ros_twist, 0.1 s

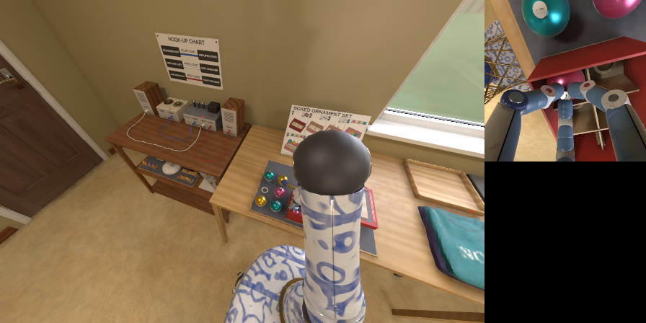R 396 67 88, -1 1 -100, 71 -71 -2, 7, tips 0 -11 146, 10 6 146, -11 6 146. Base. Camera 13 179 760, 61 24 -75, 36 -93 0

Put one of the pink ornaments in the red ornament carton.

twist: {linear: {x: 0.003, y: -0.004, z: -0.020}, angular: {x: 0.00, y: 0.00, z: 0.00}}
gripper: {position: 0.000}
thumb: {thumb_x: 0.000, thumb_y: 0.000, thumb_z: 0.000}
index: {index_x: 0.000, index_y: 0.000, index_z: 0.000}
middle: {middle_x: 0.000, middle_y: 0.000, middle_z: 0.000}
cmd_vel: {linear: {x: 0.000, y: 0.000}, angular: {z: 0.00}}
